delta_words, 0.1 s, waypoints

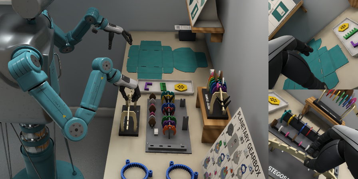R -22 873 1287, 3 99 15, 100 -2 -3, 13, tips 15 33 124, 21 61 126, 4 61 125. L -80 826 1734, 20 98 2, -97 21 -11, 96, tips 15 12 123, 21 -106 124, 4 -106 125. Base. Camera 1013, 0 54 84, 100 0 0

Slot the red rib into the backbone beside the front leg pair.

R up 15 tipnear 1 cw 1 open 1t500499500i500500500m500500500 L right 0 tipaway 0 B500500500
